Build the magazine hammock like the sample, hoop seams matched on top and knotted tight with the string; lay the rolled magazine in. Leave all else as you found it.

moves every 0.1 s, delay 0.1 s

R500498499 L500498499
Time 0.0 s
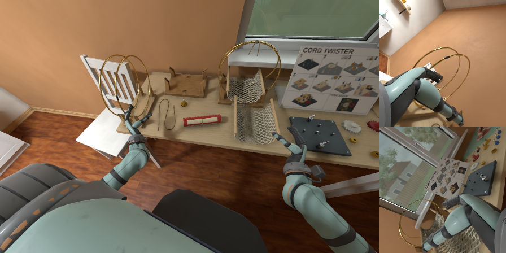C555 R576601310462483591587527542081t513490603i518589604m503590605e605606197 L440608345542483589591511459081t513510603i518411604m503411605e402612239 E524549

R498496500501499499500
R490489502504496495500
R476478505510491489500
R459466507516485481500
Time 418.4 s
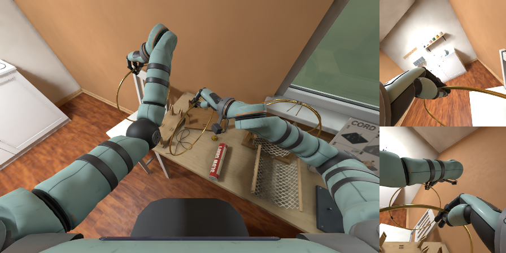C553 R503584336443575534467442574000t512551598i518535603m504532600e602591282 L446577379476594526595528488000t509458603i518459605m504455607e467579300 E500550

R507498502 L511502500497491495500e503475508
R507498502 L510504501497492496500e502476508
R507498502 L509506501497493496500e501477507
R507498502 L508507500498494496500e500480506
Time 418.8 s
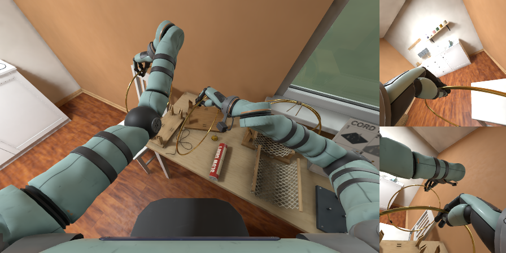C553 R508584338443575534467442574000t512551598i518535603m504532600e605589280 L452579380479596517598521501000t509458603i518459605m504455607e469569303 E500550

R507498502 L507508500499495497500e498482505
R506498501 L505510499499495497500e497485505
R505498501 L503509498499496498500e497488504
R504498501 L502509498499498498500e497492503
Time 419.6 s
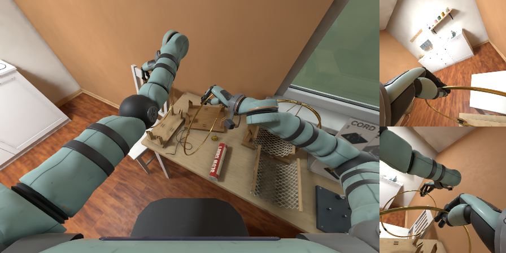C553 R512584340443575534467442574000t512551598i518535603m504532600e609586278 L457589381483598512598516510000t509458603i518459605m504455607e468562306 E500550

L499502498
R500498499 L499501497
hold
hold
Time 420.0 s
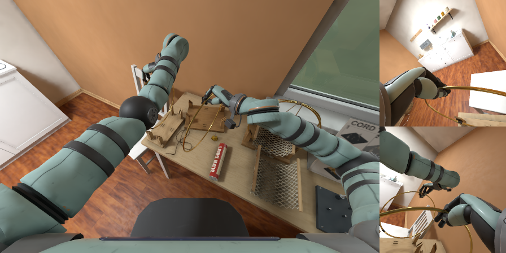C553 R513584341443575534467442574000t512551598i518535603m504532600e610586278 L457591381483598512598516509000t509458603i518459605m504455607e467563305 E500550

hold
hold
hold
R498497498
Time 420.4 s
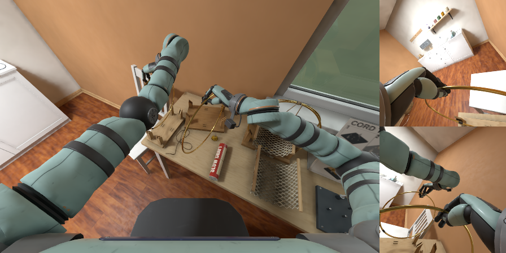C553 R513584341443575534467442574000t512551598i518535603m504532600e610585278 L457591381483598512598516509000t509458603i518459605m504455607e467563305 E500550

hold
hold
hold
L498498498e495496503
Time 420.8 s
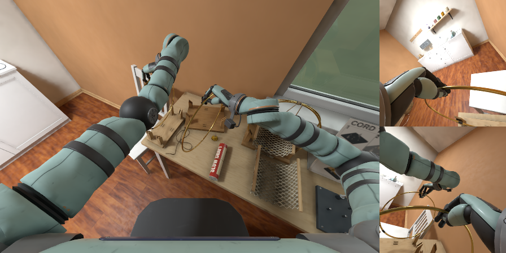C553 R513584340443575534467442574000t512551598i518535603m504532600e609585278 L457591381483598512598516509000t509458603i518459605m504455607e467563305 E500550

Le494496503
L497499498500499500500
L496499498
L496498498
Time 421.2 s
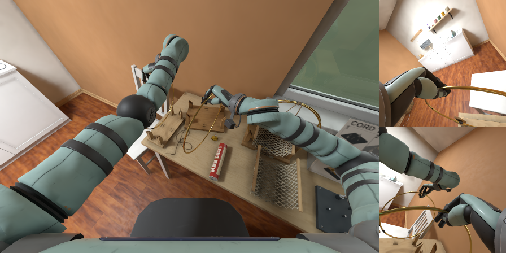C553 R513584341443575534467442574000t512551598i518535603m504532600e610586278 L456591381483598512598516510000t509458603i518459605m504455607e466562306 E500550

L496499498
L495499498
L495499498e493499504
L496499498
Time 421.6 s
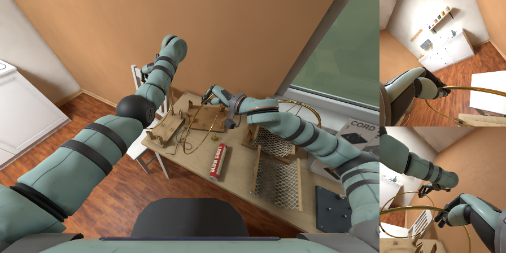C553 R513584341443575534467442574000t512551598i518535603m504532600e609586278 L455592381483598512598516510000t509458603i518459605m504455607e465563306 E500550

L495500498500499500500
L496499499
L497498498
L497498497
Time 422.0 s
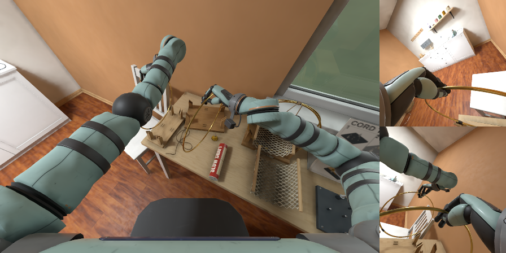C553 R513584340443575534467442574000t512551598i518535603m504532600e610585278 L454592382482598512598516511000t509458603i518459605m504455607e463562307 E500550

hold
hold
hold
hold
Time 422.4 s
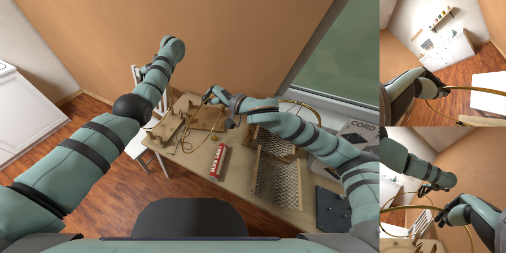C553 R513584340443575534467442574000t512551598i518535603m504532600e610585278 L453593382482598512598516511000t509458603i518459605m504455607e463562307 E500550

Lt501487494e495498502
L500498497
L499499497
L500498496
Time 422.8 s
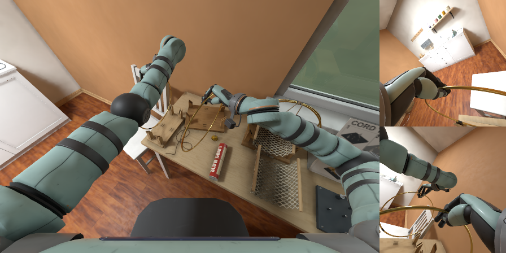C553 R513584340443575534467442574000t512551598i518535603m504532600e610585278 L453592382482598512598516511000t509458603i518459605m504455607e462562307 E500550

L500499496
L500499496
L500499496500501499500
L500499496
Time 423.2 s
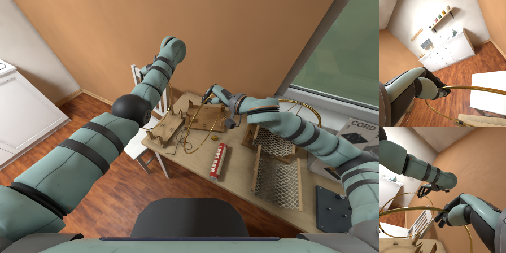C553 R513584340443575534467442574000t512551598i518535603m504532600e610585278 L454593381483598512598516511000t509458603i518459605m504455607e462563307 E500550

hold
L500499497e497498500
Le497498500
L499498496
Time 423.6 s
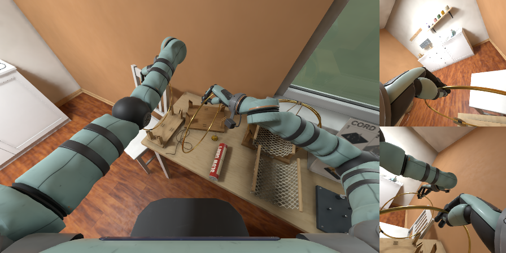C553 R513584340443575534467442574000t512551598i518535603m504532600e610585278 L455594381483598512598516510000t509458603i518459605m504455607e462565307 E500550

hold
hold
hold
L499500498
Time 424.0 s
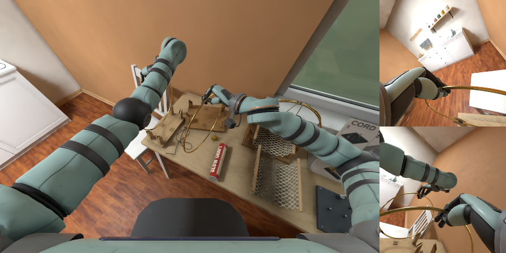C553 R513584340443575534467442574000t512551598i518535603m504532600e610585278 L455594380483598512598516510000t509458603i518459605m504455607e462565307 E500550

L499503498
L499504497
L499503497
L499502497
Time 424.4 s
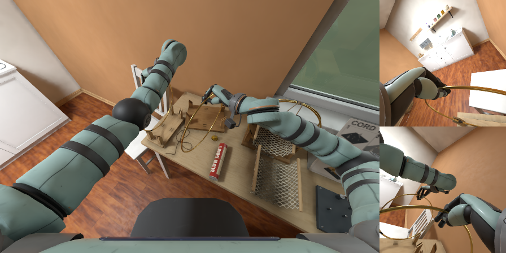C553 R513584340443575534467442574000t512551598i518535603m504532600e610585278 L455595380483598512598516510000t509458603i518459605m504455607e462566307 E500550

L499501497
L499500497
hold
hold
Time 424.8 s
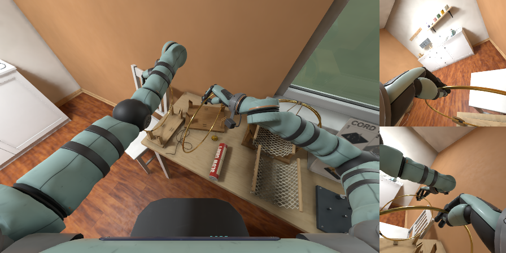C553 R513584340443575534467442574000t512551598i518535603m504532600e610585278 L455597380483598512598516510000t509458603i518459605m504455607e462566306 E500550

hold
L499499497
L500501497
L501502497
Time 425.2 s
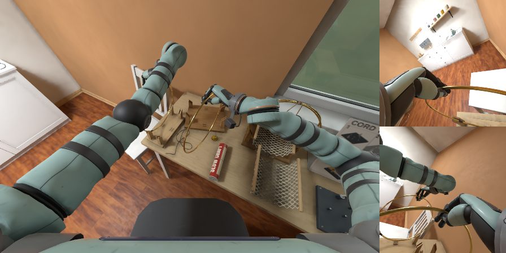C553 R513584340443575534467442574000t512551598i518535603m504532600e610585278 L455597380483598512598516510000t509458603i518459605m504455607e462567306 E500550

L501501496
L500501496
L500501497e497498500
L500501497e496498501
